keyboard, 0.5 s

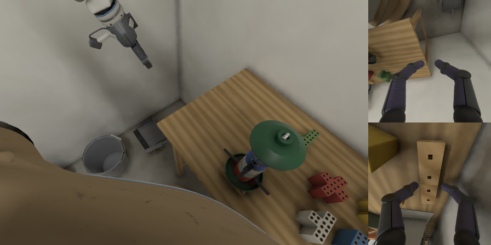R 676 563 39, 15 97 -19, 78 0 63, 48, tips 0 -32 146, 0 32 146. L -116 359 425, 30 94 16, -45 0 89, 21, tips 0 19 146, 0 -19 146. Base. Head 23 60. Camera 591, 0 87 50, 100 0 0

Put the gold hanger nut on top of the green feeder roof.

R> a12 r54 s35 i6 e15 j4 x16 thumb 0 2 0 index 0 -3 1
